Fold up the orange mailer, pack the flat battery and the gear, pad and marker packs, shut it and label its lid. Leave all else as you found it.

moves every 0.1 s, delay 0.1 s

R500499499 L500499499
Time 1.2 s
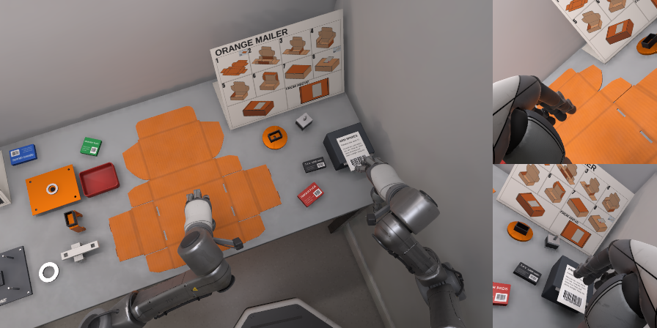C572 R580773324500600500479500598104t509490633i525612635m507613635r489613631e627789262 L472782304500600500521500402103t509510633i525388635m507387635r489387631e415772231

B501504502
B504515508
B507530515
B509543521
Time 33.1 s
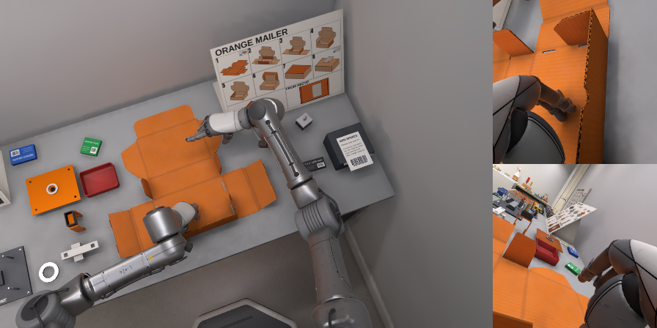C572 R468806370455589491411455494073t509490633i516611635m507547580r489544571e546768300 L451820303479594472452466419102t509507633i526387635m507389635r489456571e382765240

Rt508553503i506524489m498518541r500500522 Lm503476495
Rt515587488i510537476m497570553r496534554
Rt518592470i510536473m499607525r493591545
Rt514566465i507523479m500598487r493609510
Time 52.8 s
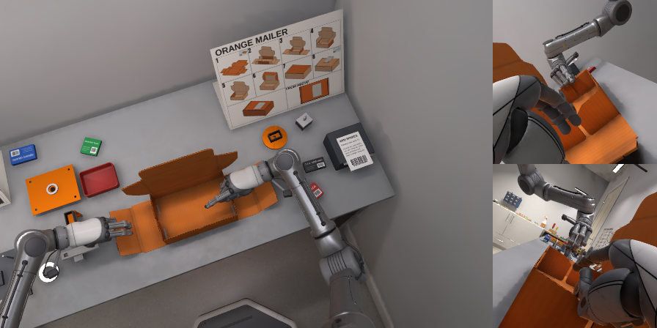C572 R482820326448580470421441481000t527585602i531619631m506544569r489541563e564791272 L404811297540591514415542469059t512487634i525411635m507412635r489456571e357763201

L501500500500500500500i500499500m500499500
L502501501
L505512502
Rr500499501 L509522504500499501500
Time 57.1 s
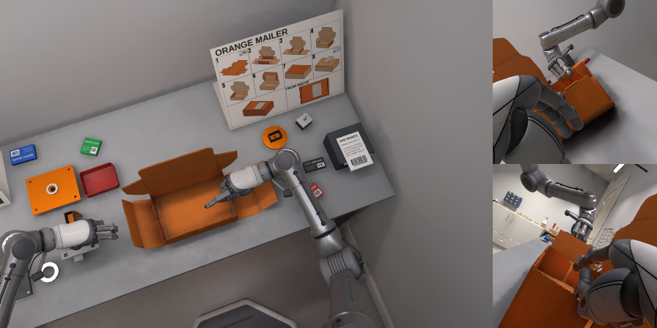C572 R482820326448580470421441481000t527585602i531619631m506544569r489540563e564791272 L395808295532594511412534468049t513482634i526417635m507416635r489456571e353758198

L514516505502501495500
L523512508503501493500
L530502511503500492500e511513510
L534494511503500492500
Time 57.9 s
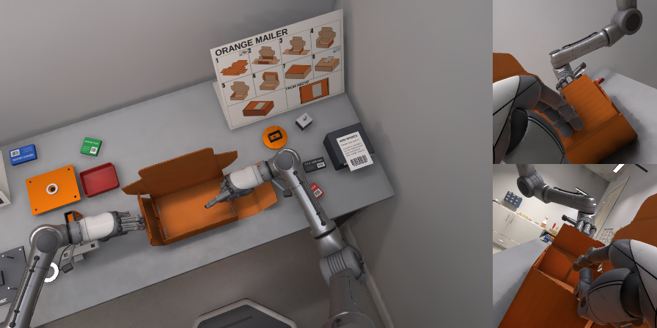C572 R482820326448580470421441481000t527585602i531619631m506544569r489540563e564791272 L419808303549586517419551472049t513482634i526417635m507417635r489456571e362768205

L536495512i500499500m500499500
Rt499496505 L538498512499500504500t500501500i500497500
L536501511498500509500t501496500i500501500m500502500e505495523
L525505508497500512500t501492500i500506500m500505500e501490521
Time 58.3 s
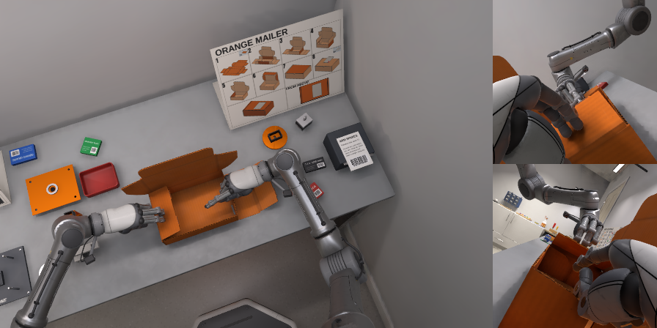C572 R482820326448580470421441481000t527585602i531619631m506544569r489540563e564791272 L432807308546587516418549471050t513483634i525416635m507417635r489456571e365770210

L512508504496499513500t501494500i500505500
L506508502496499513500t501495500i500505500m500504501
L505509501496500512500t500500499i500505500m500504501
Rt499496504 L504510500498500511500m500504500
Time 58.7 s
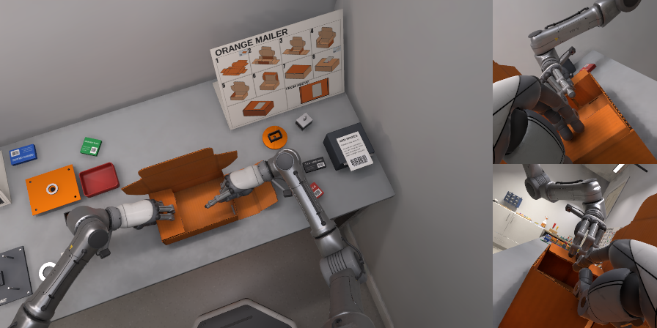C572 R482820326448580470421441481000t527585602i531619631m506544569r489540563e564791272 L436810309529595511410531468040t514478635i525422635m507422635r489456571e365766218

L503510500501500510500i500505500m500499500
L502509499502500510500t500500501i500505500
L502508499502499509500t500492499i500502499m500503499r500500499
L500507499502499507500t501491499r500500498
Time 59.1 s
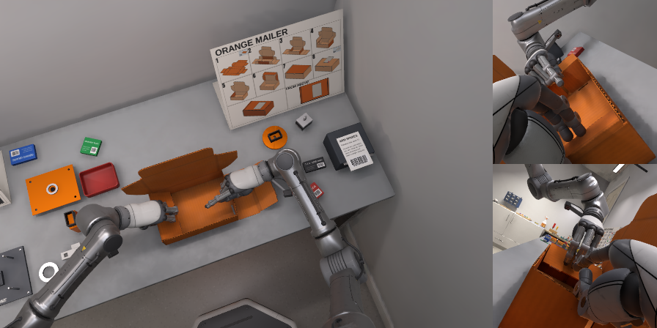C572 R482820326448580470421441481000t527585602i531619631m506544569r489540563e564791272 L437814309515598511407518468038t514480634i525429635m507423635r489456571e366765221

L499506498502500505500i500501499m500506499
L499506498502500504500t500493499i499503500r500500498
L500506499502500504500t500494499i499504500r500500498
Rt499496503 L500506499502500504500t500493499i499505500m500502500
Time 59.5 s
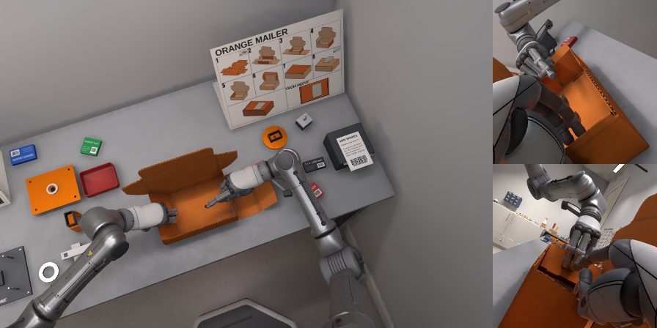C572 R482820326448580470421441481000t527585602i531619631m506544569r489540563e564791272 L436816309508599514406512468029t515474633i525429635m507429634r489456569e366765220

L499506499502500503500t500492499i500505499m500503500r500499498
L499505498503500502500t500491498i500505499m500504499
Rt499496504 L499504498503500501500t499490498i500505499m500504499
L499503499503500500500t499489498i500505499m500504499r500500499
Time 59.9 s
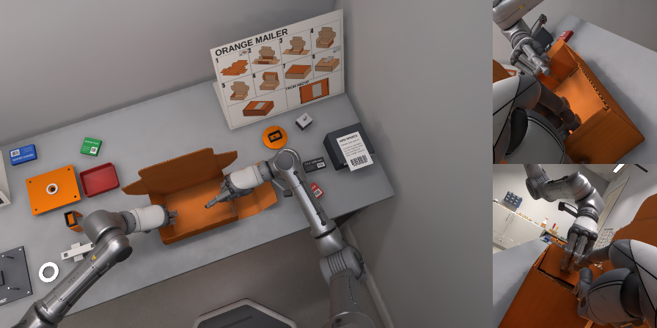C572 R482820326448580470421441481000t527585601i531619631m506544569r489540563e564791272 L435818309504598518406509468022t515471633i525433634m507432633r489455567e366766219

L499504499502500499500t499489498i499506499m500504500
Rt499496505r500500502 L499504498502500499500t499487497i499508498m500505499r500500499
L499505498502501500500t499486497i499509498m500506499
L499505499503501500500t499485496i499510497m500507497r500500499
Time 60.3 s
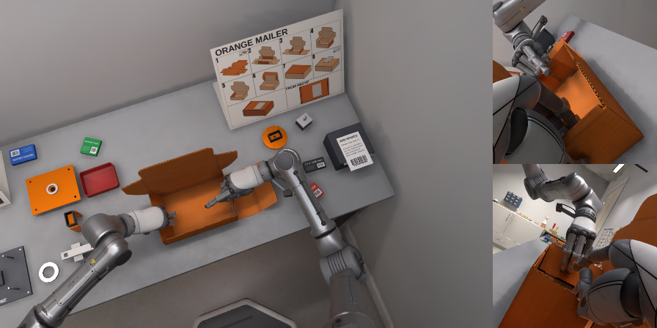C572 R482820326448580470421441481000t527585602i531619631m506544569r489541563e564791272 L435818308505598521406511469018t516469633i525434634m507435634r489455566e366767217

L499505498t499484496i499510497
L499505498501500499500t499483495i498511497m499508497
Rr499499500 L499506499t499482495i498512497r500500499
Lt499482494i498512496m499509496
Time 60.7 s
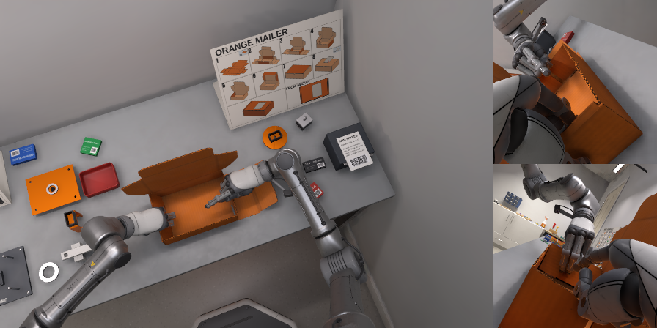C572 R483820326448580470421441481000t527585602i531619631m506544569r489541564e564791272 L434819308505597524406513470015t516467633i525435635m507436634r489455565e365768215

L499506499t498481494r500499499
Rr500500501 Lt498480494i498512496m500509496
L498505499500500499500t498480494r500499499
L498505498t498478493i498514495m499511495
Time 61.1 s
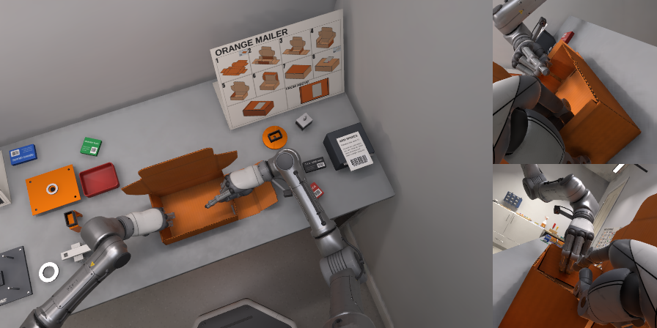C572 R482820326448580470421441481000t527585602i531619631m506544569r489541563e564791272 L434819308505597524406513470013t516465633i525436635m507437634r489455564e365768215

Rr501500501 L498506499t498478492m499512494
L499506499500500501500t498478492i498515494m499513494r500500499
L498505499499500502500t497477491i498515494m499513493
Rr500499501 L498505498499500502500t497477491m499513493
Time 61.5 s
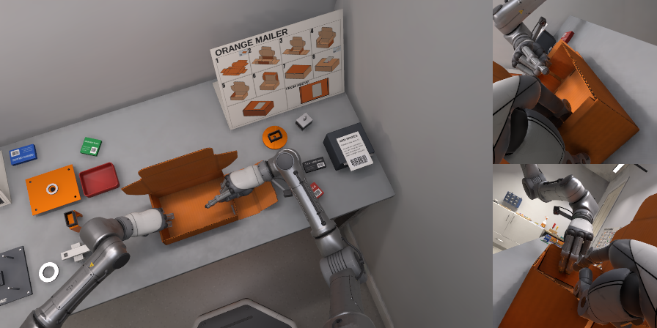C572 R482820326448580470421441481000t527585602i531619631m506544569r490541563e564791272 L434820308505597525406513470009t517463632i525437634m507438633r489454563e365768215

L498505498499499502500t497477491i497515494m499514493r500500499
L498506498499500500500t497477491i497516494
L498507498t497477491m498515492
L498508498500500498500t497476490i497516493
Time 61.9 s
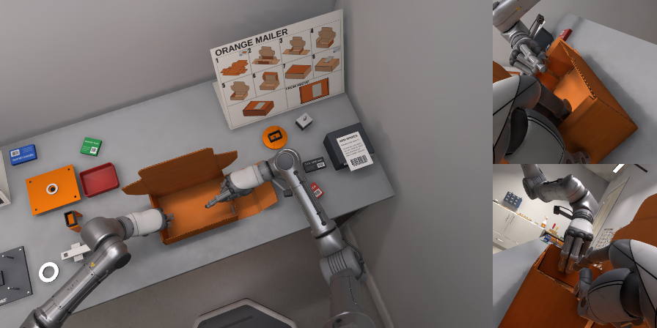C572 R483820326448580470421441481000t527585602i531619631m506544569r490541563e564791272 L433820308504597524405511470006t517461632i526438634m507439633r489454562e365768215

L498509498500500498500t497475489m499515491r500499499
Rr499499502 L498510498500500498500t496474489m500515491
L498512498t496474489
L498514498t503471487i496514494m499512494
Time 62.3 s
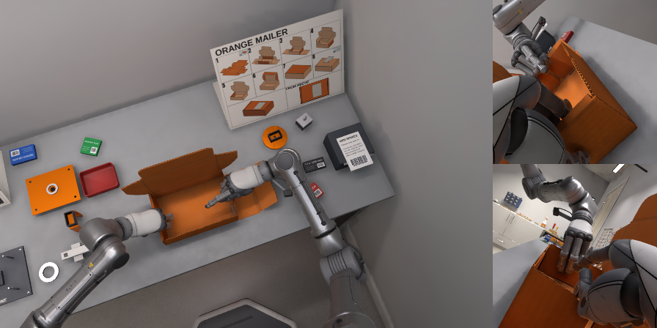C572 R483820326448580470421441481000t527585602i531619631m506544569r489541563e564791272 L433820308506597525406514470005t517461632i526440634m506440632r489453561e365768214

L498516498499500500500t503471486
L498517498t503471487
Rr501499501 L498519498t503472487r500501499
Lt503472487
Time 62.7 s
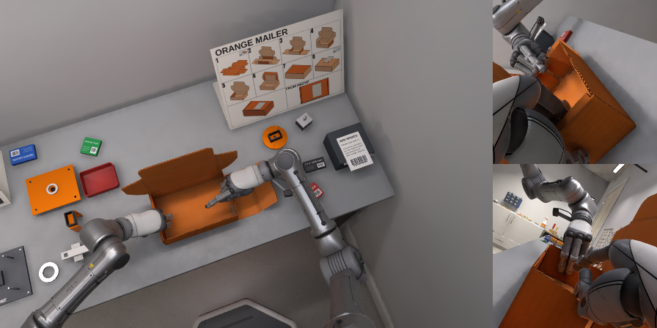C572 R483820326448580470421441481000t527585602i531619631m506544569r489540564e564790272 L433821308505596526405513470003t517460631i524441633m506441632r489452561e365768214

Lt503472487
Lt503472487
Lt503472487
Rr499500500 L499519498t503472487
Lt503472487
Lt503472487
Lt503472487
Rr501500501 Lt502475489i498512495m500510495
L499521498t501479492i499509497m500507497
L499523498t501483494i499507498m500506498
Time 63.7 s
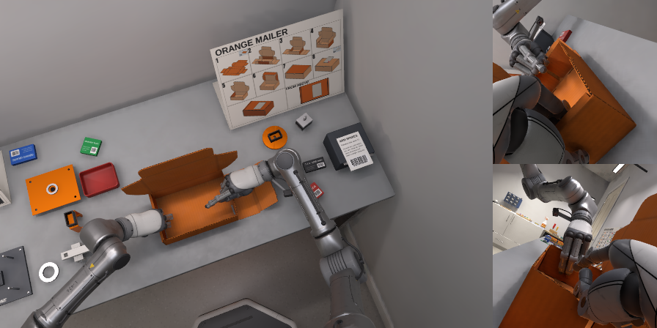C572 R483820326448580470421441481000t527585602i531619631m506544569r489541563e564790272 L433821308505596526405512471003t517460631i525441633m507441632r489452561e365768214

L498524498t501485495i499506498m499504498
L498523498t501486496i499505498m499503499
Lt500487496i499504498
Lt501487496m500502499
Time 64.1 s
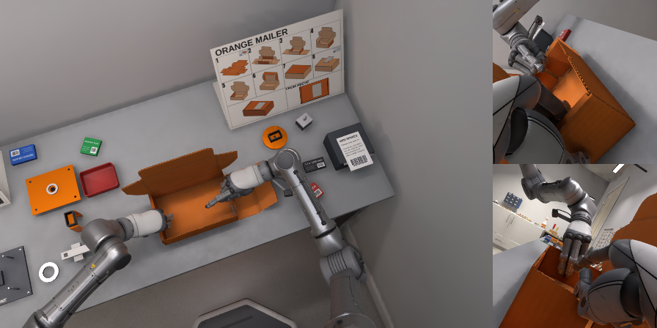C572 R483820326448580469421441481000t527585602i531619631m506544569r490541563e564790272 L433821308504596527405512471005t517463632i525442633m506441632r489452560e365768214

Lt501487496i499503499
Lt500488496i500502499
Lt500488497m500501500
Rr499499500 Lt500488497
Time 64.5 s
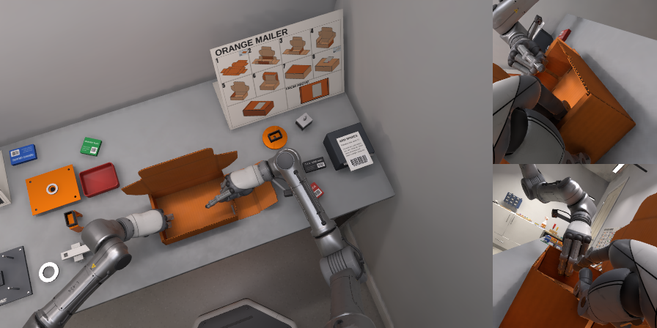C572 R483820326448580469421441481000t527585602i531619631m506544569r490541563e564790272 L433822308504596527405512471005t516463632i525442633m507441632r489452560e365768214

Lt500488497
Lt500488497
Lt501488496
L497517497t501483494i499504499m500503498r500501501
L498506497t503472487i498510496m499508495
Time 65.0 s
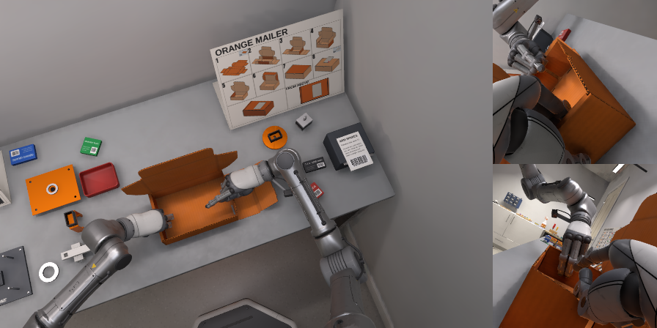C572 R483820326448580470421441481000t527585602i531619631m506544569r489540563e564790272 L433822308504596527405512471006t516464633i525442633m507441633r489452560e366769214

L499497497t502478491i498508496m499507496
Rr501499501 L500495498t500494498i500503498m500502499r500501500
Rr501499502 Lt500502500i500500499m501500500r500500499
L500498499499499498500t500502500i500499500m501499500r500500499
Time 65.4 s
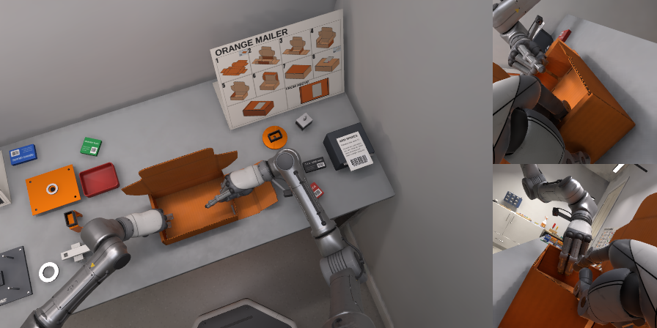C572 R483820326448580470421441481000t527585602i531619631m506544569r489540562e565791272 L433821308505597525405512470005t517462632i524441633m506441632r489453561e365768214

Rr500500502 L500499499t500502500m500499500
Lt500502500i500499500m500499500
Lt499504501i500497500m500497500
Li501496500m500496500
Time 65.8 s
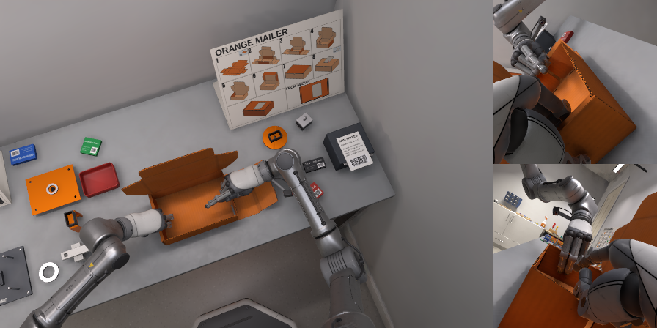C572 R482820326448580470421441481000t527585602i531619631m506544569r490541563e564791272 L433820308506597524406513469010t516465633i525439633m507439633r489453560e365768214

Lt500502500r500500501
Rr499500502 Lt500501500i501495501m500494501r500502505
R499507498498500499500 L501496500499500500500t500502501i500494502m500494502r500503507
R498505500498499495500 L501481501493499502500t499503501i500494502m500494502r500503507
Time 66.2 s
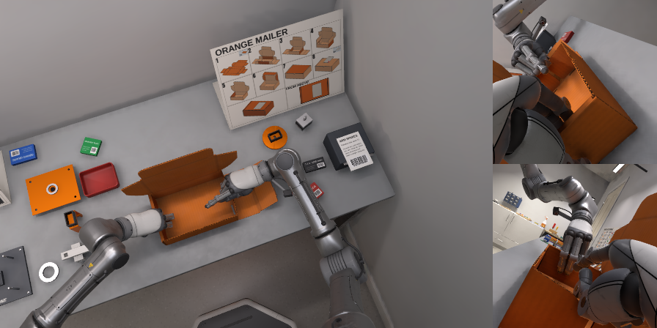C572 R482820326448580470421441481000t527585602i531619631m506544569r490541563e564791272 L433820308506597524406514469017t516468633i526435634m507434633r489453561e365768214

R497503501499498492500 L501466503487499504500i500495501m500495501r500501505
R495500500499498494500r500499501 L501459504483499504500t500502500i500496500r500501504
R495492499t500499501 L501461503484499504500m500498500
R501472500500500500500t500501499 L501475501490500503500
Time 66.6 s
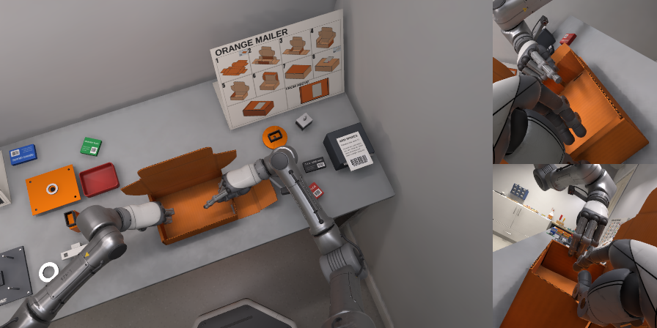C572 R481819326455584469417448480000t526583605i531619631m506543569r489540564e564789274 L433807308502600506406503466028t515471634i526427635m507427635r489456570e363757226

R511454502502500500500t501502497r500500499 L500490499496500501500r500500501
R526453505505500498500 L500498497
R537460509508500498500 L505500500
R544466512510499498500t500501499 L522501512
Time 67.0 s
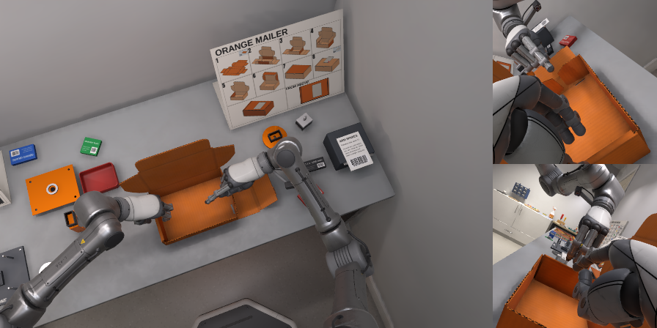C572 R488803328457586474416451477000t527584602i531619631m506543569r489540564e573785276 L433803308500600500406500466029t515472634i526426635m507427635r489456571e363755229

R548474514510499497500 L537504523
R550492515508499498500 L537517523
R547509515505499499500 L528531515
R536515511 L514532507
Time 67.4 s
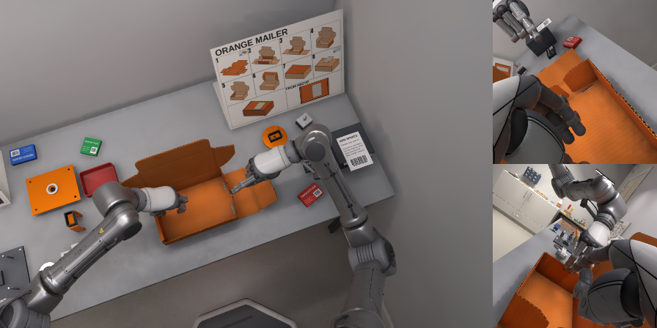C572 R506795334460590485415457471000t527585602i531619631m506544569r489540564e583780277 L445806316500600499406500466029t515472634i526426635m507427635r489456571e372758237

R523513506500500499500 L504525501
R510508502 L499514498
hold
hold
